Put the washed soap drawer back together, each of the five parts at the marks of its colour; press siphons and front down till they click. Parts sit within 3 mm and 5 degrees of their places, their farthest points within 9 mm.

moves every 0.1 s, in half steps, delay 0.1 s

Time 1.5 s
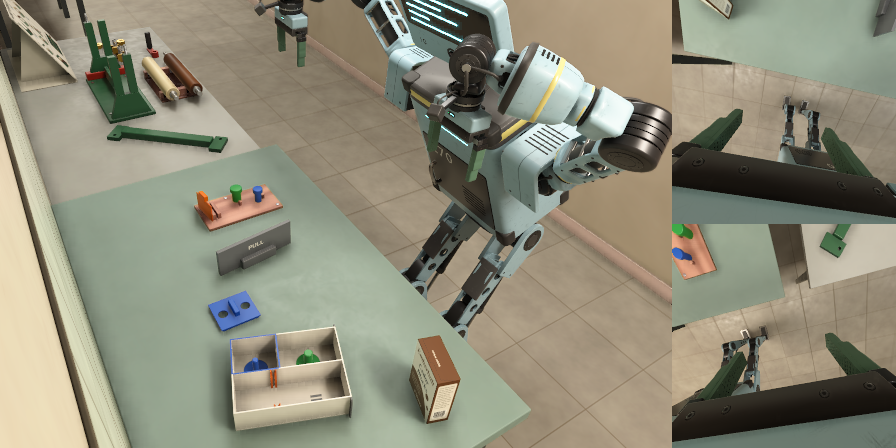C540 R474658624501600500450501586110e527622676 L562647478499600499449500586110e632614451

hold
B501501501
B505505503
B511510507
B516516511
B521520514
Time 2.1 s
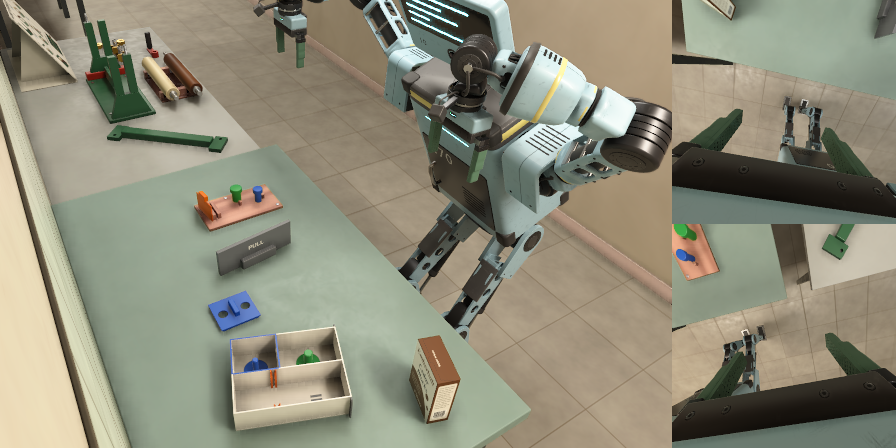C540 R472658619500600499448501586110e524622669 L562647474499600499448501585110e633614447

B525525516
B529528519
B532532522
B535534524
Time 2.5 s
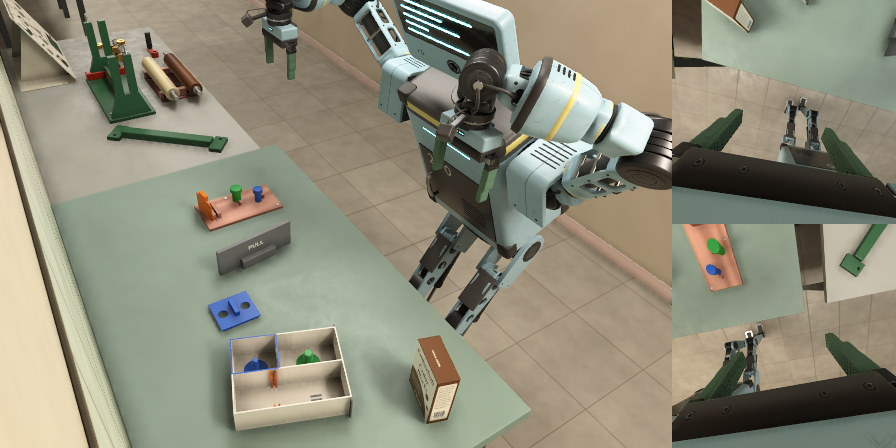C540 R466658596501600499444501583110e514622647 L564647456499600499444501583110e636614431

B536536524
B537538525
B538538525
B538538526
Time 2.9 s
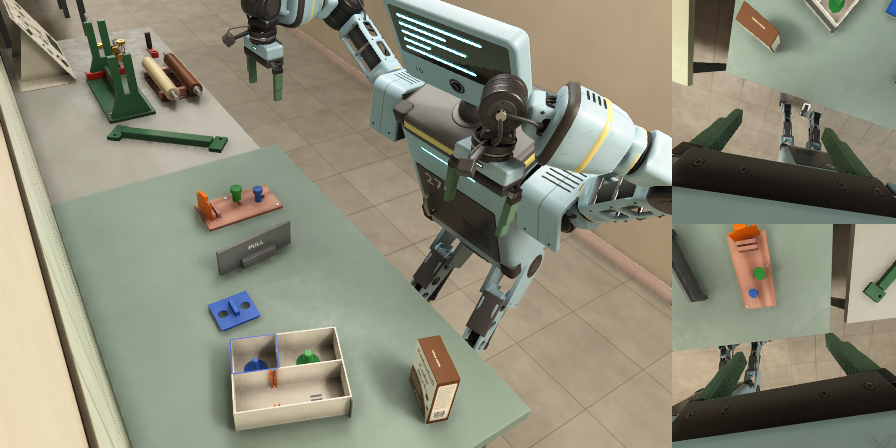C540 R460658567501600500439501579110e506622625 L566648434499600499438501579110e640614417

B537537525
B535535524
B533533522
B530530521
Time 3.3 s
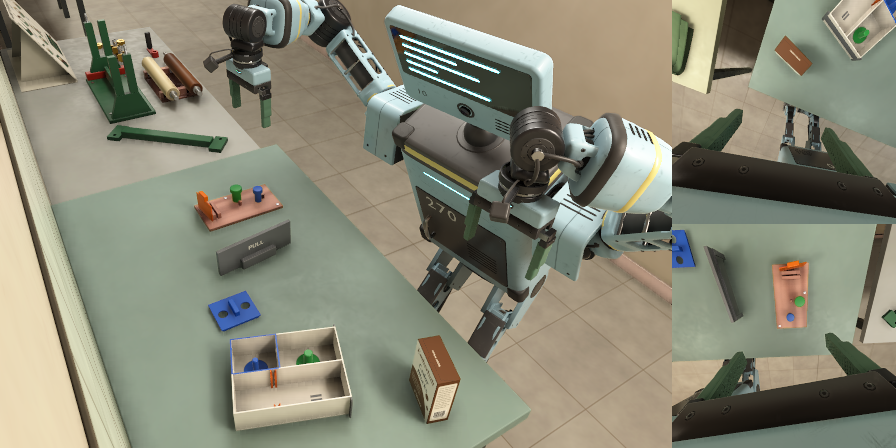C540 R455658533501600500433501574110e497622595 L572648409500600499433500574110e646614397

B527527518
B523522515
B519518512
B514513510
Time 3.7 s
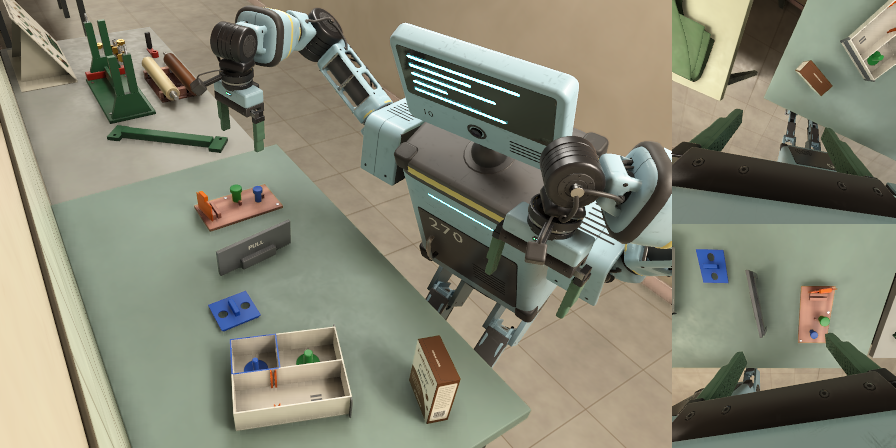C540 R454658506501600500429501570110e491622569 L577648389500600499428500570110e653614381

B508508506
hold
hold
hold
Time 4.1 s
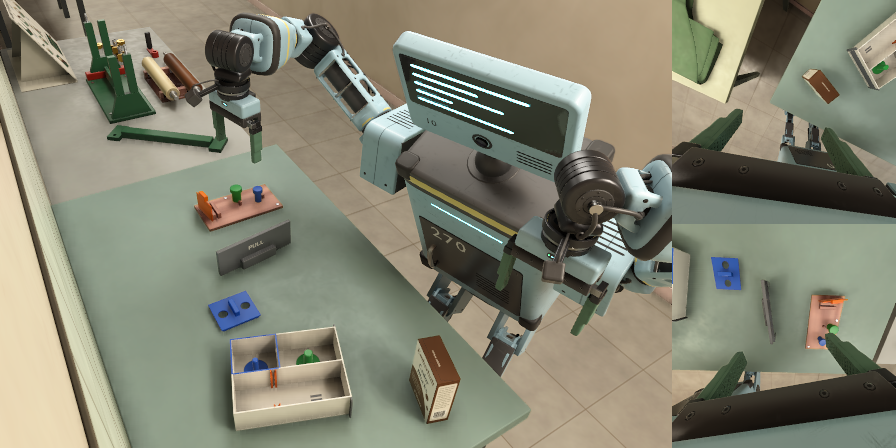C540 R454658500501600500427501569110e491622565 L579648384500600499427500569110e654614379

hold
hold
hold
hold
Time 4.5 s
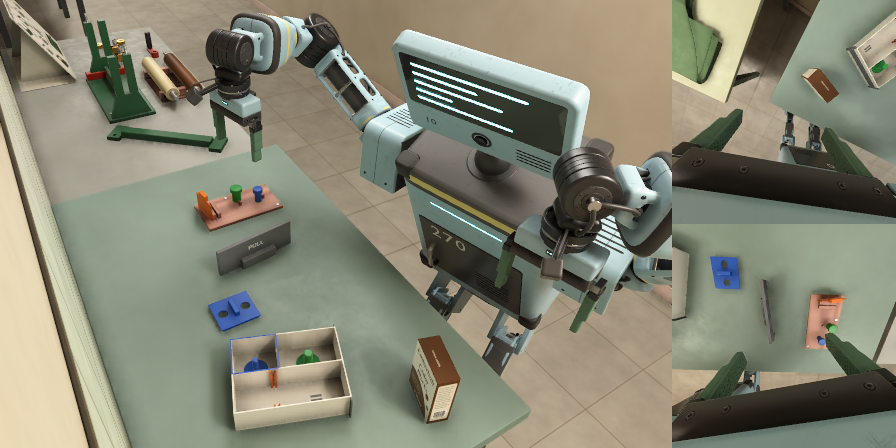C540 R454658500501600500428501569110e491622565 L579648385500600499427500569110e654614379

hold
hold
hold
E498500
E482503
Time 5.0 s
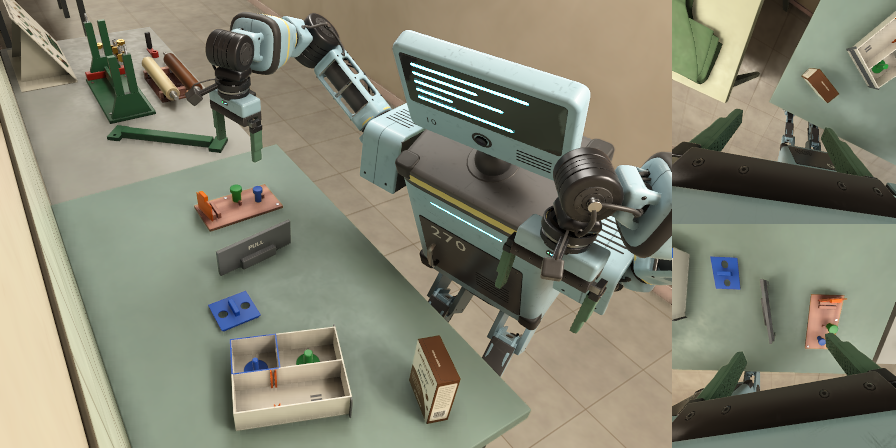C540 R454658501501600500428501569110e491622565 L579648385500600499427500569110e654614379

E453507
E419511
E392515
E380517
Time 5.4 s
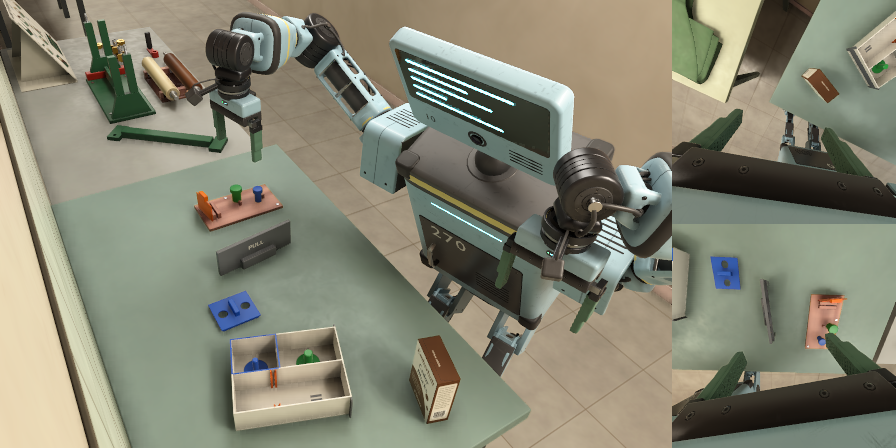C540 R454658501501600500428501569110e491622565 L579648385500600499427500569110e654614379

E385516
E407513
E442508
hold
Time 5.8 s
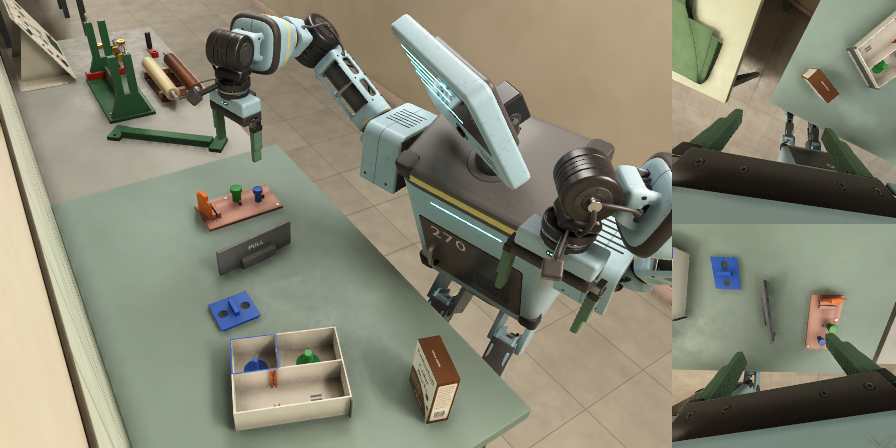C540 R454658501501600500428501569110e491622565 L579647385500600499427500569110e654614379

hold
hold
hold
hold
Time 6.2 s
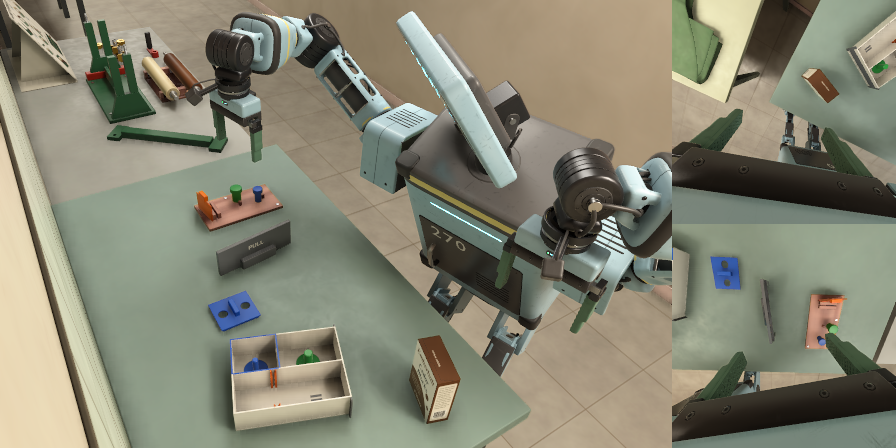C540 R454658501501600500428501569110e491622565 L579648385500600499427500569110e654614379

hold
R501508518500502500460
R502518541500504500460
R502532565500508500460e512542554
R504544580500510500460e533532562
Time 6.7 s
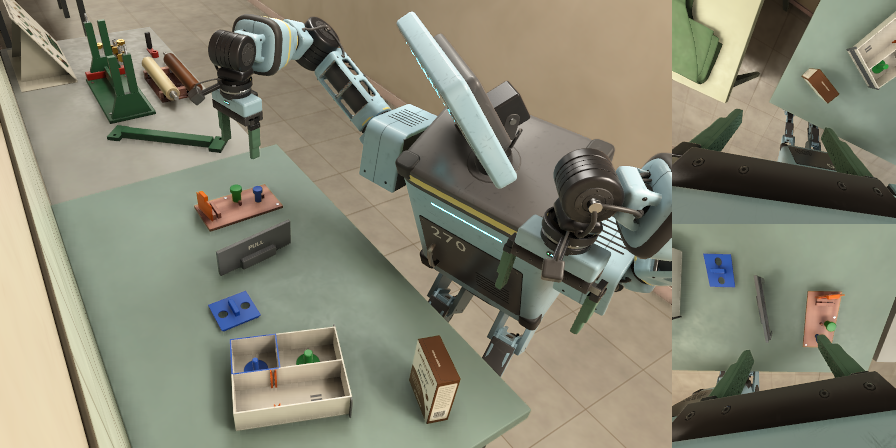C540 R454661506501600499429501570082e491625569 L579648385500600499427500569110e654614379

R505554586500512500500e543532565
R506558584502512500500e539544562
R505566578502510500500e538546556
R503572573502510500500e545532549
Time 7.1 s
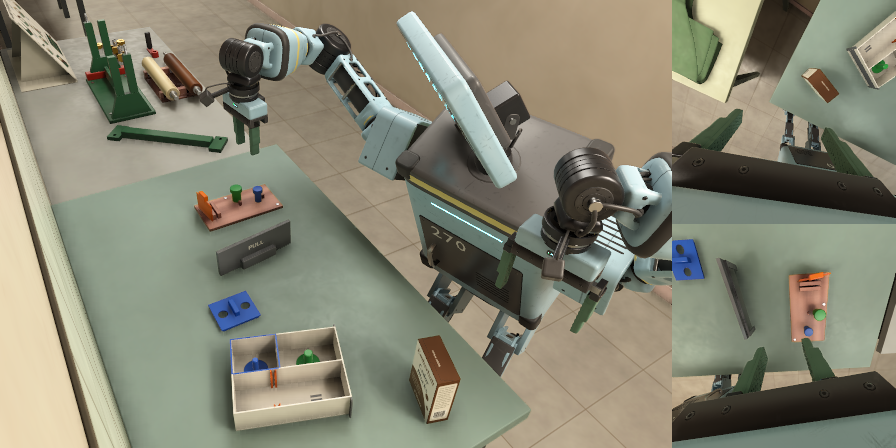C540 R455675526500600499436501577049e500637586 L579648385500600499427500569110e654614379

R504578569502512500500
R505584561502512500500
R504590551500512500500
R504592543500512500500
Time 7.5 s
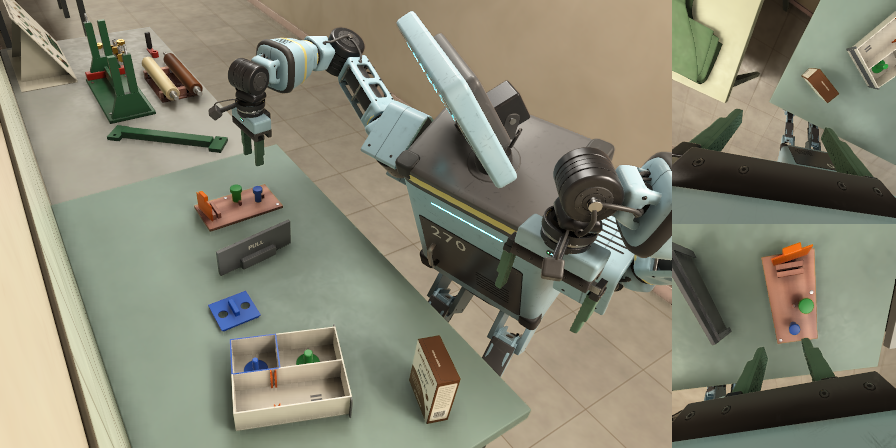C540 R456690537500600500442500581049e508639592 L579647385500600499427500569110e654614379

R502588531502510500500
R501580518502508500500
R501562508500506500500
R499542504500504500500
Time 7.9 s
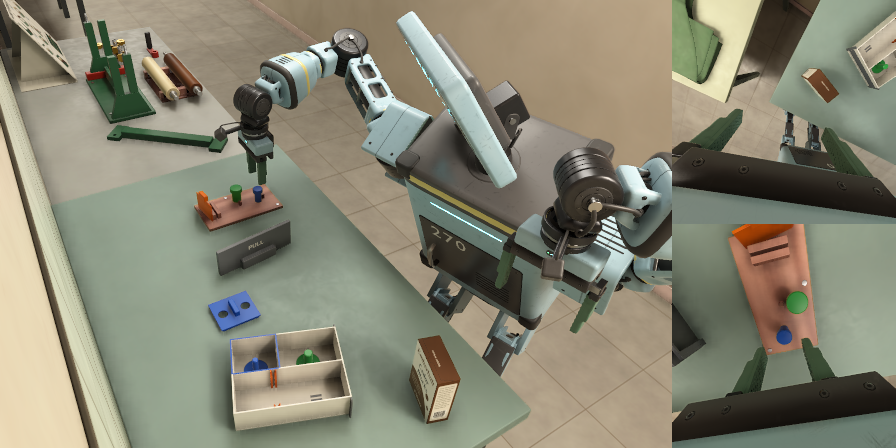C540 R456710543500600500448500585049e512641594 L579648385500600499427500569110e654614379

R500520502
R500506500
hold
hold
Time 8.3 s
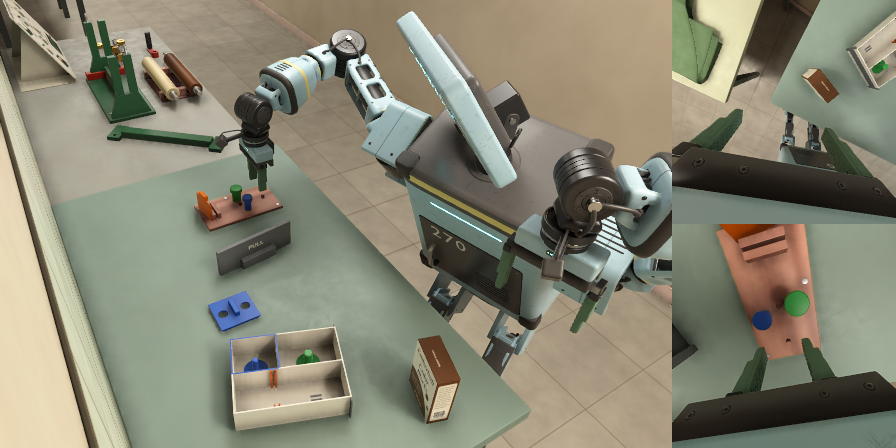C540 R456712543500600500449500586049e512641594 L579647385500600499427500569110e654614379

R500500500
R498500498500510500500
R493500491500524500500
R490502486500532500500
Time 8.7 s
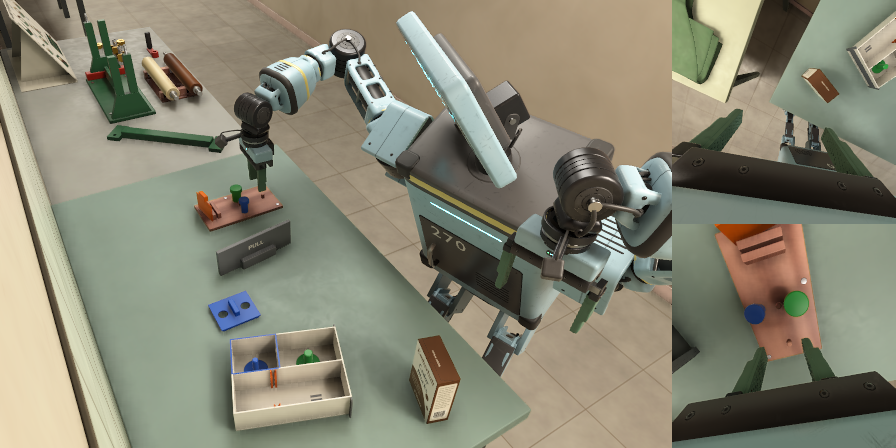C540 R455712542500600500456500590049e511641594 L579647385500600499427500569110e654614379

R490502484500534500500
R490500484500536500500
R492500485500536500500
R492502485500536502500
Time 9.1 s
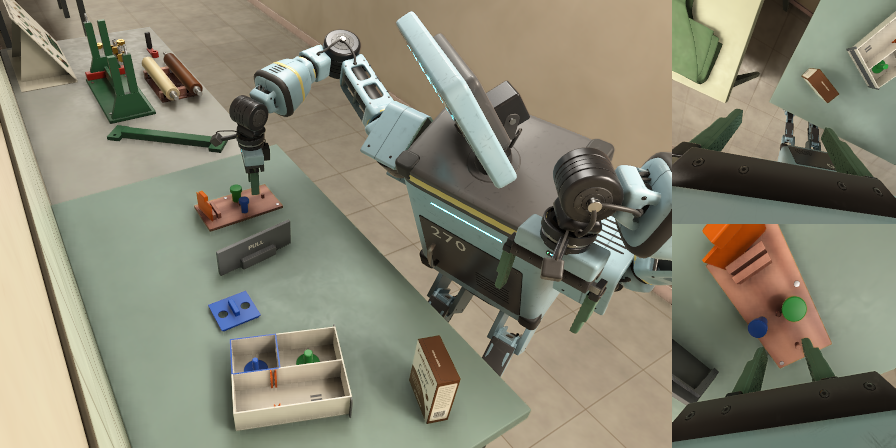C540 R454712539500600500478500598049e508641592 L579648385500600499427500569110e654614379

R490502484500534502500
R490502484498534500500
R490502486498536500500e484510496
R490502486500536500500
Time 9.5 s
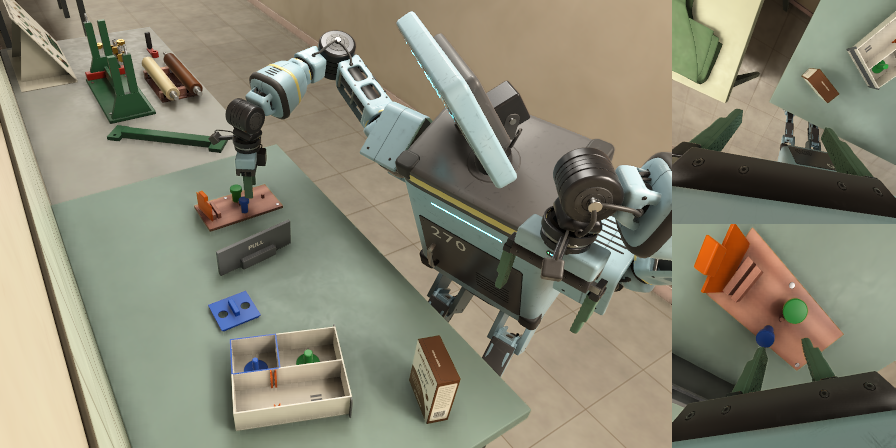C540 R451713536500600500508500600049e504642590 L579647385500600499427500569110e654614379

R490502484500534500500
R492504485500534500500
R492504485500536502500
R490506486500534502500
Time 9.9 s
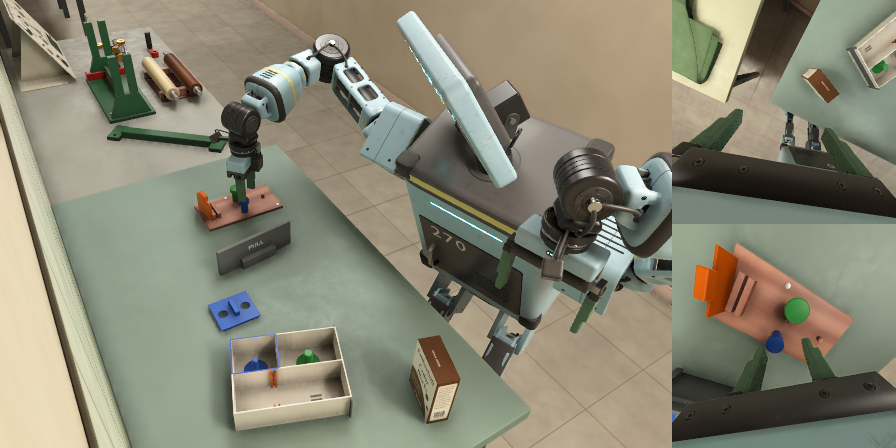C540 R450714533500600500530500595049e501642589 L579648385500600499427500569110e654614379

R492510487500532500500
R494518489500522500500
R497526495500510500500
R500524500
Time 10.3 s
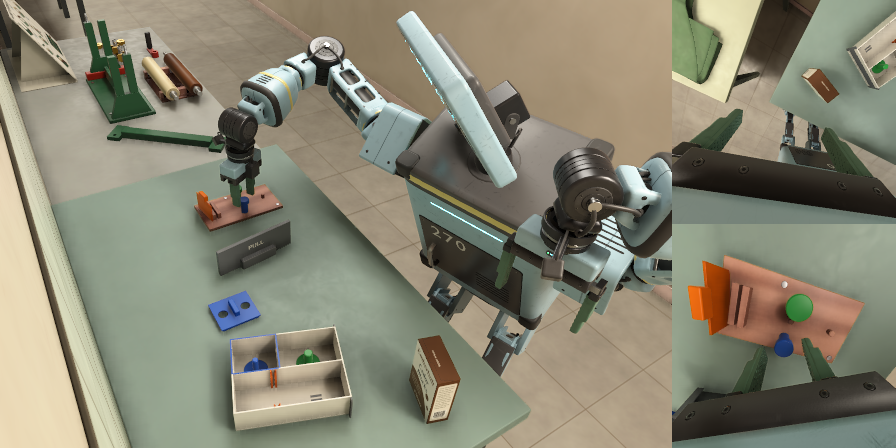C540 R448717531500600500548500587049e498644587 L579648385500600499427500569110e654614379

hold
R500502500
hold
R500500500500500500460
R500500500500500500460
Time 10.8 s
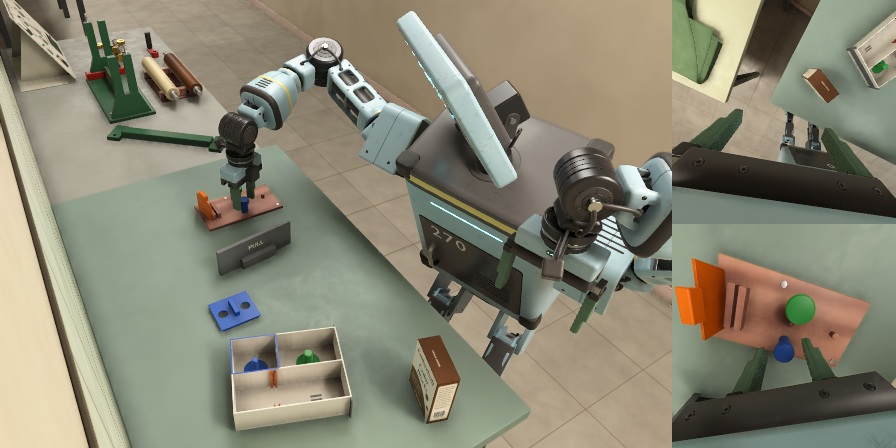C540 R448719531500600500549500587049e497644587 L579647385500600499427500569110e654614379

R500500500500500500460
R500500500500500500468
hold
hold
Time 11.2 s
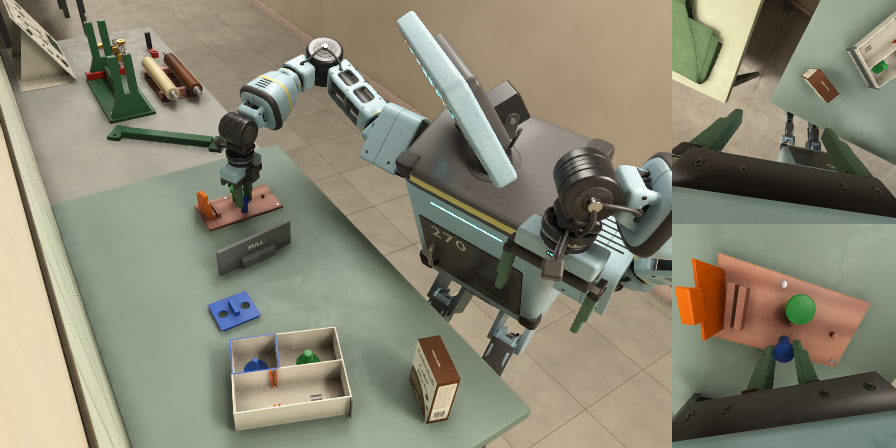C540 R448719531500600500549500587025e497644587 L579648385500600499427500569110e654614379

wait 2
R500480500
R499458496
R493444481500492500500
R488442460500484500500
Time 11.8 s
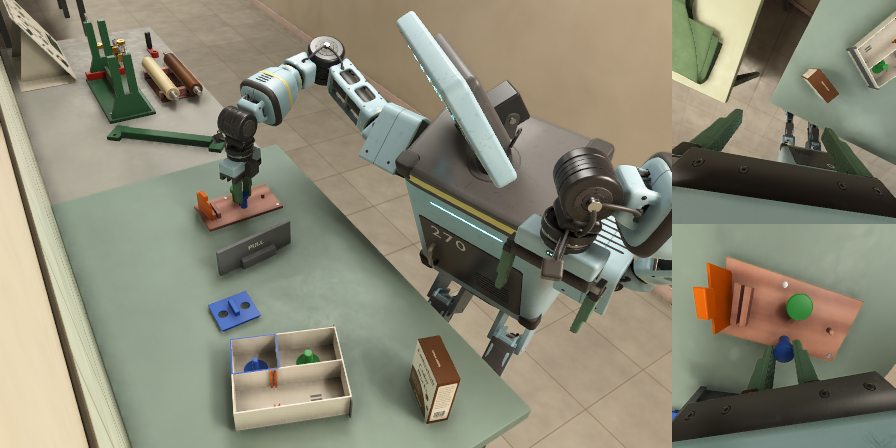C540 R448713530500600500548500588025e498643587 L579647385500600499427500569110e654614379

R481448437500480500500
R480458420500480500500e427578463
R485474427500484500500e427594459
R490486446500488500500e439602459
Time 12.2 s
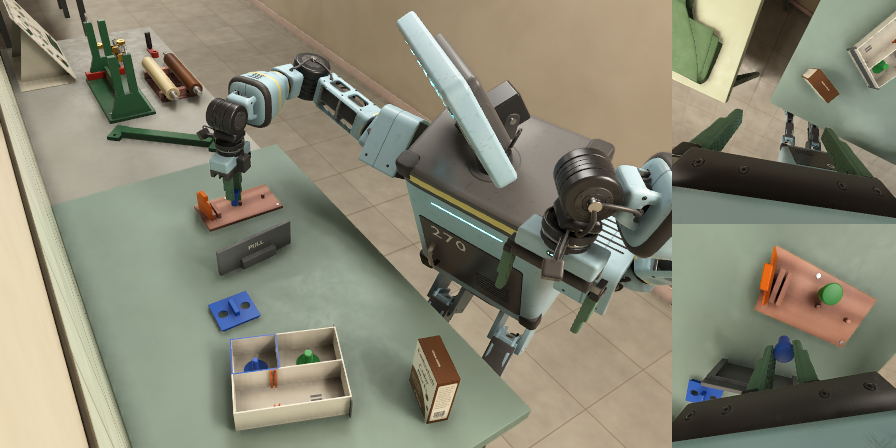C540 R444703516500600500535500594025e487652582 L579648385500600499427501569110e654614379

R494492461500492500500e448608456
R495494463500492498500e455594449
R494492459500492500500e465560450
R495490453500490500500e469528451
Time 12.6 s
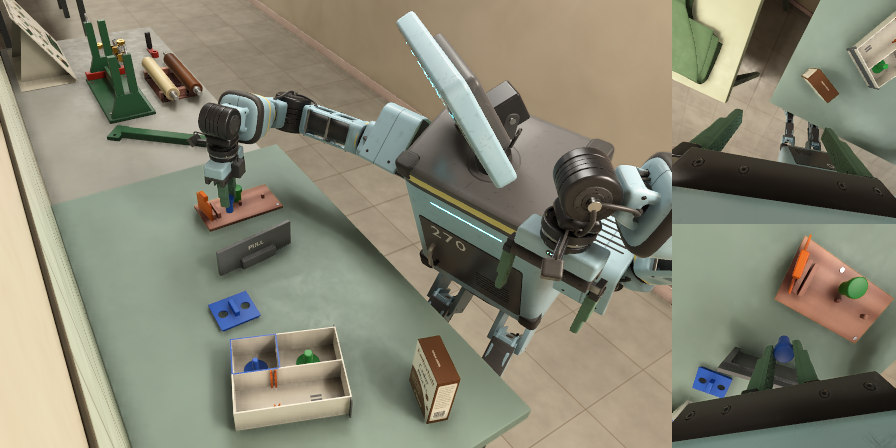C540 R443701507500600500528500596025e476674572 L579648385500600499427501569110e654614379

R497492449500488500500e473506453
R498494445500488500500e474496456
R496492443500488500500e476492456
R499490427500484500500e472492441
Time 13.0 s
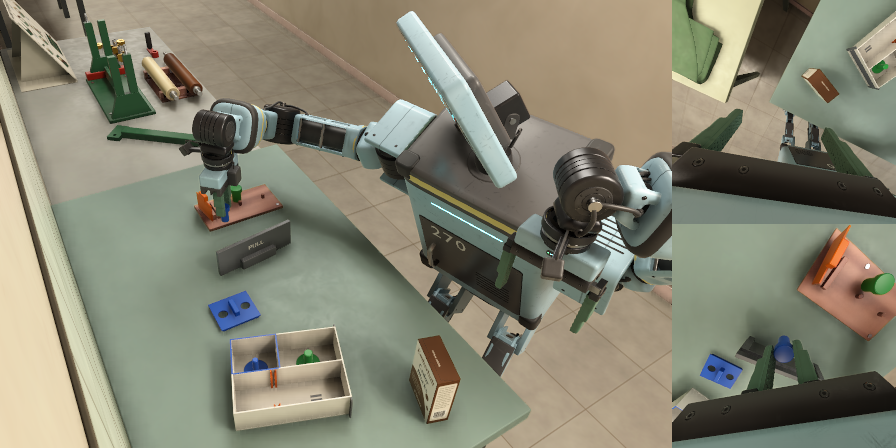C540 R442699494500600500519500598025e468676559 L579648385500600499427501569110e654614379

R502488407498480502500e469490425
R506494394498476502500e469492410
R510494392500476500500e475482411
R514494395500476500500e482470416
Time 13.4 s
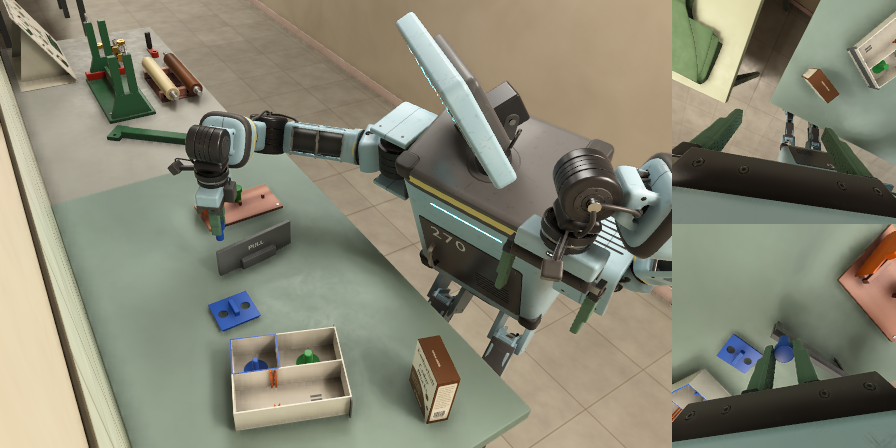C540 R443697476500600500504500600025e463675546 L579648385500600499427501569110e654614379

R518496395498476500500e488464419
R524500396498476500500e493458422
R528502397500478502500e498458419
R530502395500478502500e503466413
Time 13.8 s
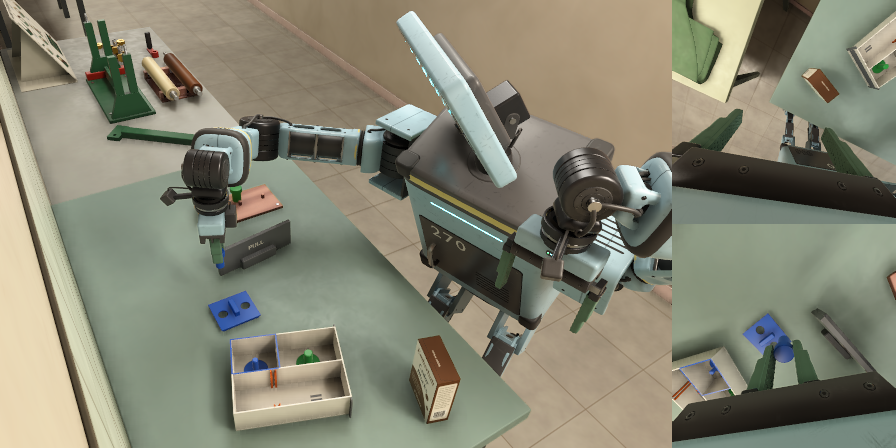C540 R447696454500600500487500599025e460667528 L579647385500600499427501569110e654614379

R533506400498476500500e507484412
R539506401498476500500e512494409
R543508403500476500500e518496410
R546514406500476500500e521502410
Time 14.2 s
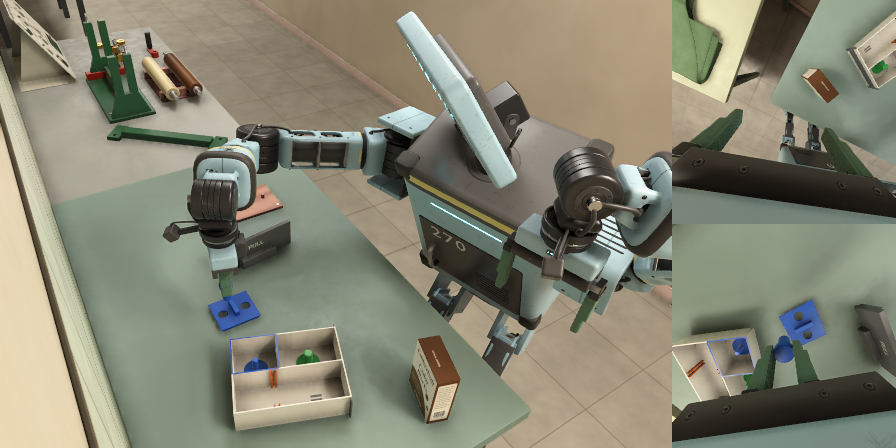C540 R455697432500600500470500595025e462662509 L579648385500600499427501569110e654614379

R550512408498478502500e527500417
R553522419500480500500e529504427
R547522430498480500500
R533530452498486500500
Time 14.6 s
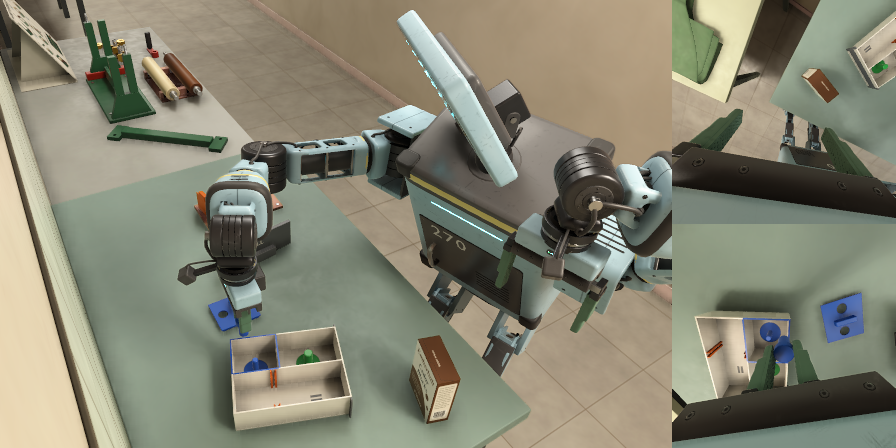C540 R466701413500600500455500589025e467662490 L579647385500600499427501569110e654613379

R520528475500492500500
R507518491500496500500
hold
hold
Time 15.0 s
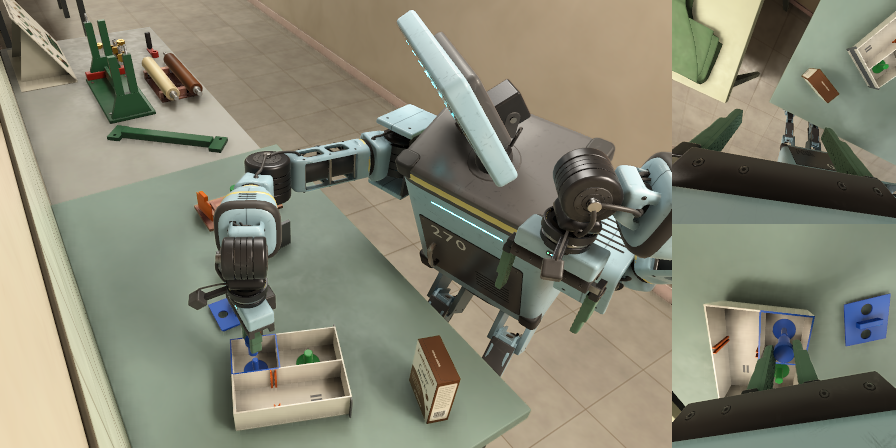C540 R469706408500600500449500586025e470665484 L579648385500600499427501569110e654614379

R502514502
R504530503
R502532502
R500526500
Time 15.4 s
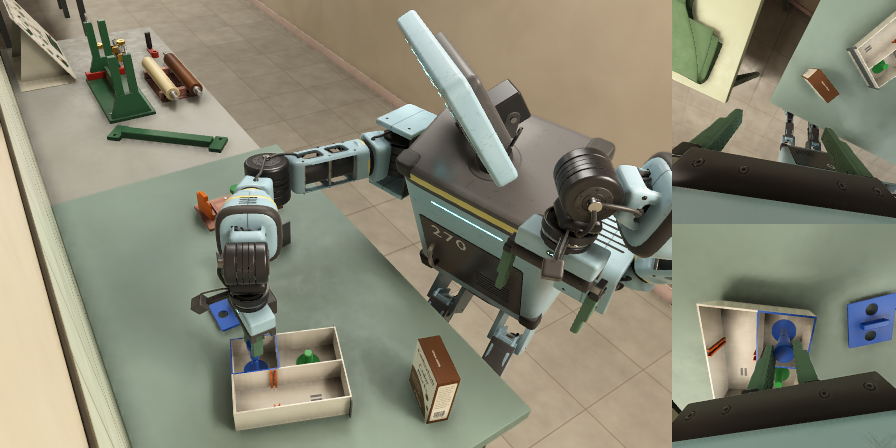C540 R470710408500600500449500586025e470668485 L579648385500600499427500569110e654614379

R500526500
R500530500
R500532500
R500530500
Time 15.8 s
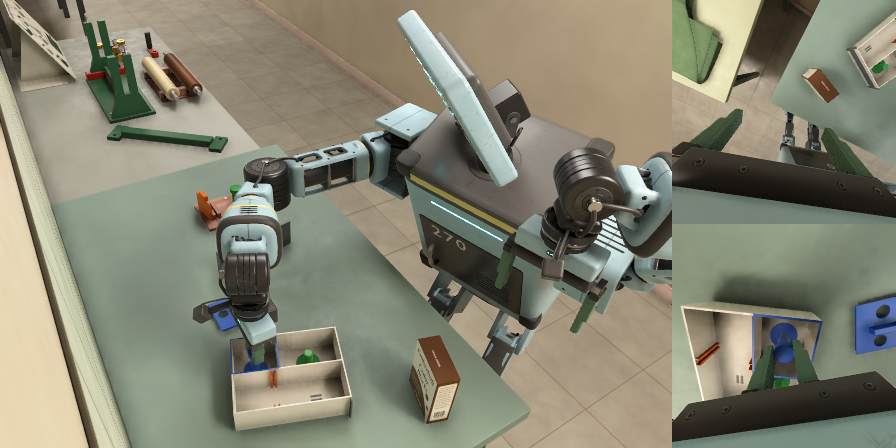C540 R470716408500600500450500586025e469671485 L579647385500600499427500569110e654614379

R500520500
hold
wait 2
R500512500
R500520500
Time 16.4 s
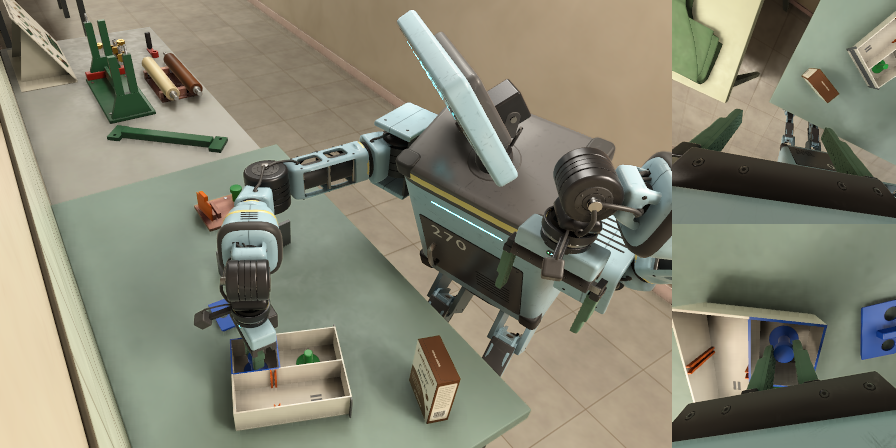C540 R470719408500600500450500586025e469672485 L579647385500600499427500569110e654613379

R500528500
R500534500
hold
hold
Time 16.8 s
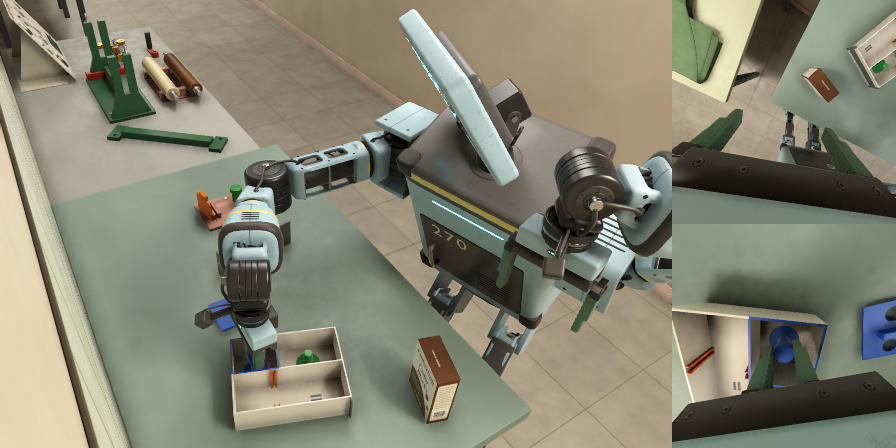C540 R470719408499600499450501586025e469673485 L579647385499600499427500569110e654613379

R500516500e498500502
R500502500502500498510
R500500500
R500494500
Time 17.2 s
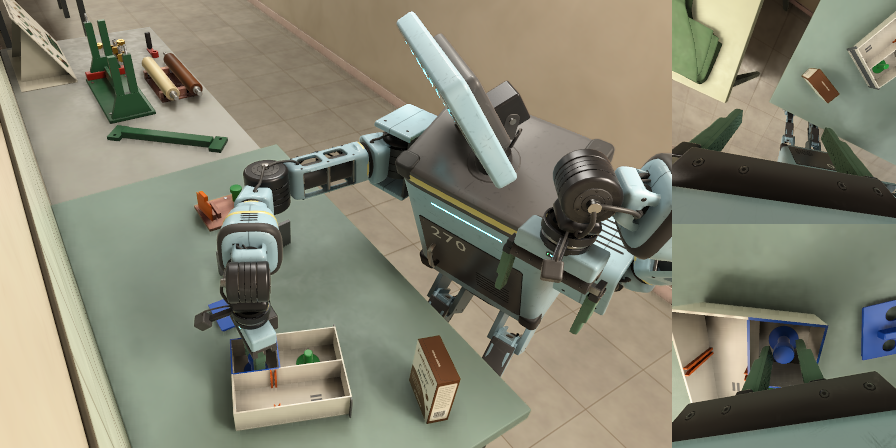C540 R470719408500600500450500586035e469672485 L579648385500600499427500569110e654614379

hold
R500494500
R500482500
R500464500
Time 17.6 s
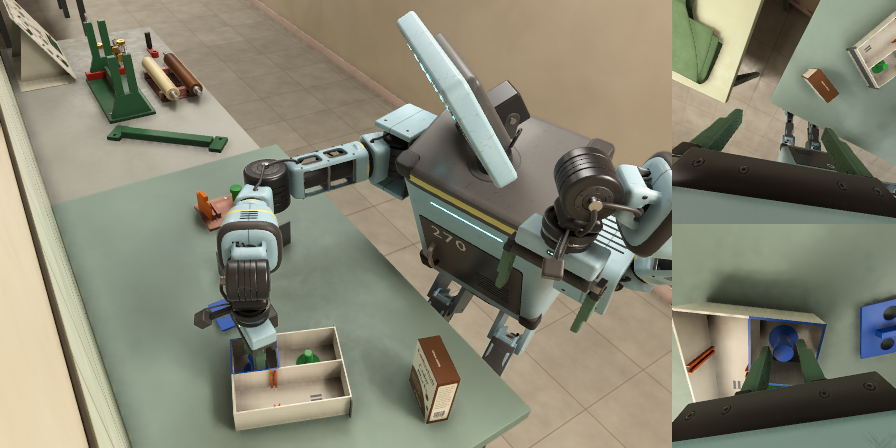C540 R470717408500600500450500586035e469671485 L579647385500600499427500569110e654614379

R499456510
R494460523
R488466551
R483470576500500500519
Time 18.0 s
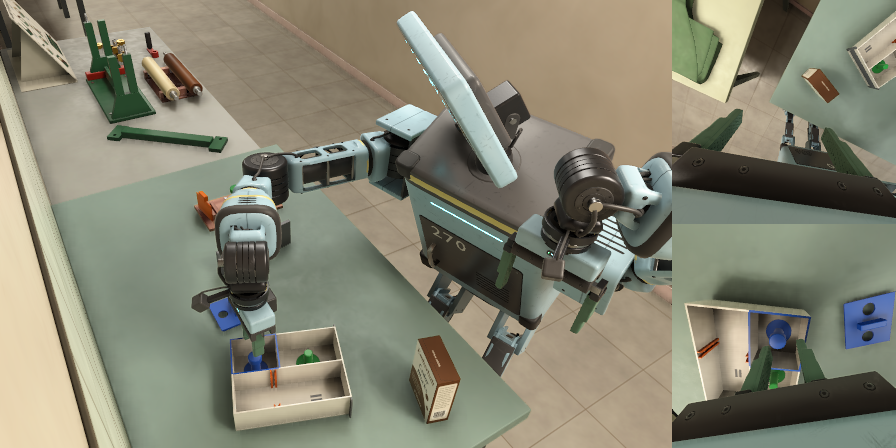C540 R469709412500600500449500586035e468668487 L579647385500600499427500569110e654614379

R480476596e468490592
R481480602e473492601
R480484604e479496600
R479486602
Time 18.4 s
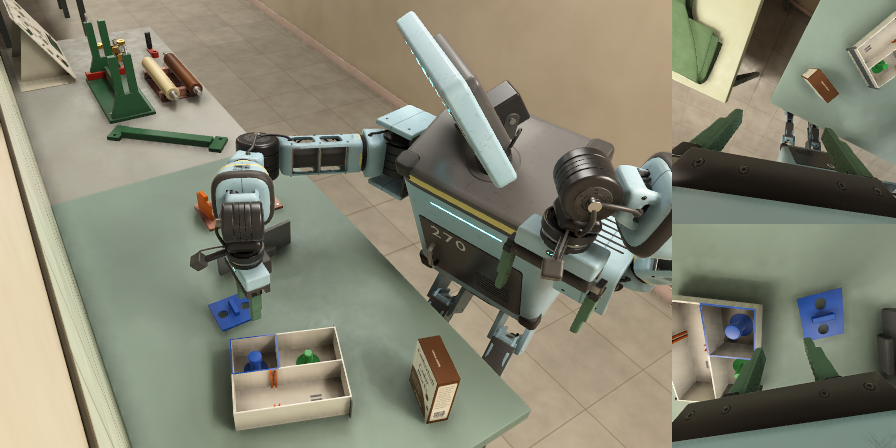C540 R464704435499600499449500586054e461666511 L579647385499600499427500569110e654614379

R476492604
R478490604
R480492604
R478494606
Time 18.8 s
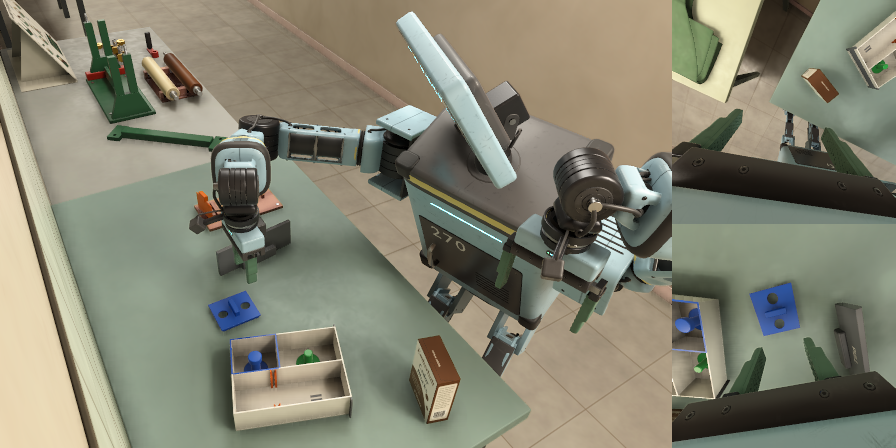C540 R460702455500600499449500586054e460667527 L579647385500600499427500569110e654614379

R478496604
R478496604
R478498604
R478498604
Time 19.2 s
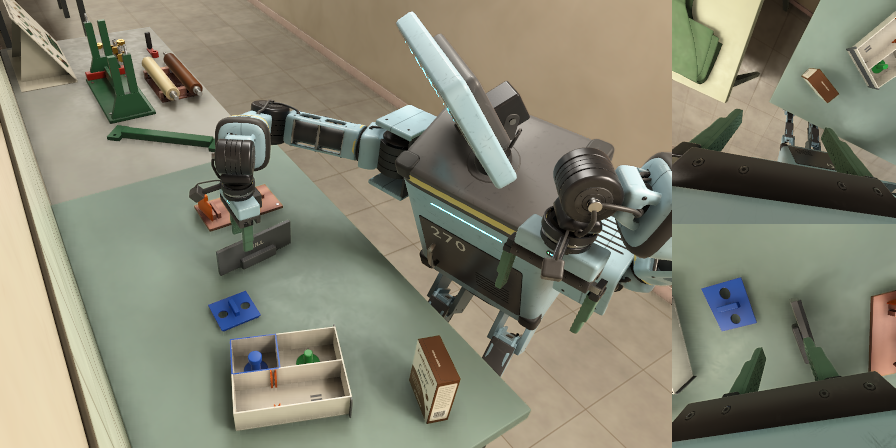C540 R455701477500600499449500586054e464668549 L579647385500600499427500569110e654614379

R478500604
R478502604
R478504604
R478506604
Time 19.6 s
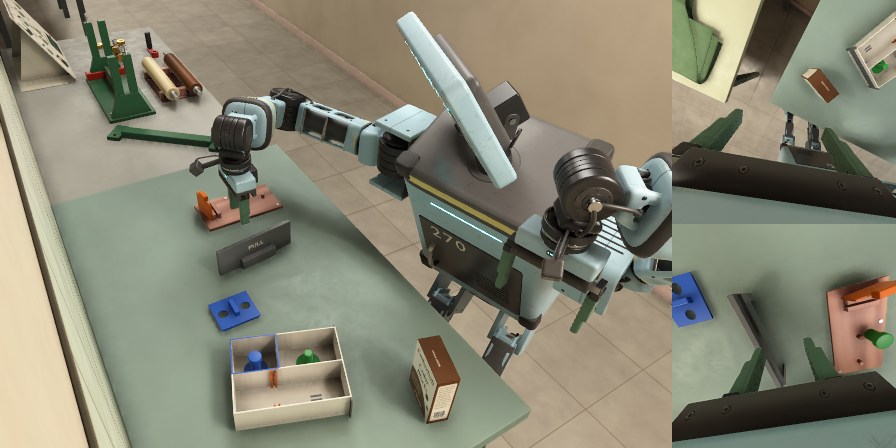C540 R450701503500600499449500586054e476669572 L579647385500600499427500569110e654614379

R478508604
R478510604
R479514602e553506552
R479520602e554508546
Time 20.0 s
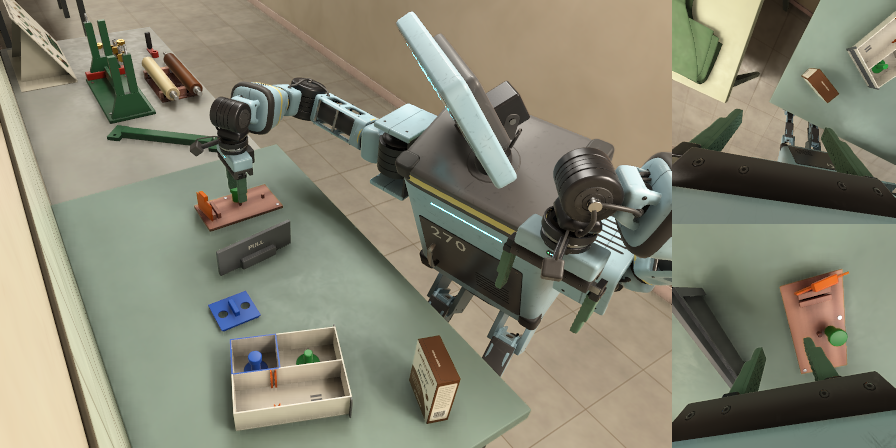C540 R446704525500600499449501586054e488669586 L579647385500600499427500569110e654614379

R482528592502500500500e547508537
R486534579
R488534553
R494530527
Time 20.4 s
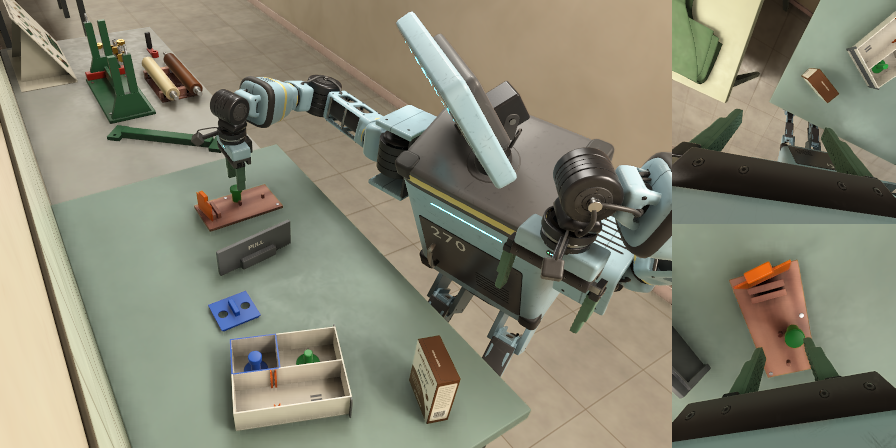C540 R442710541500600500449500586054e498670593 L579647385500600499427500569110e654614379

R497518510
R500506502
R500502500
hold
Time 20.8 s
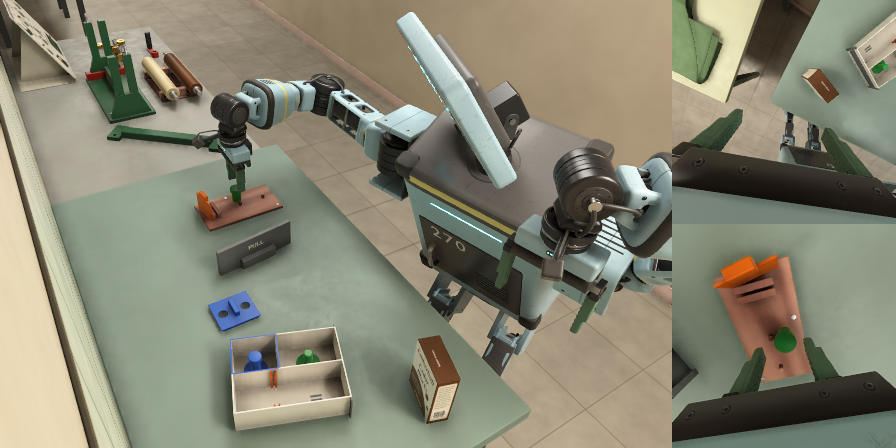C540 R442713543500600500449500586054e498670594 L579647385500600499427500569110e654614379

R500502500
R496512501
R494524501
R496528501
R498524500
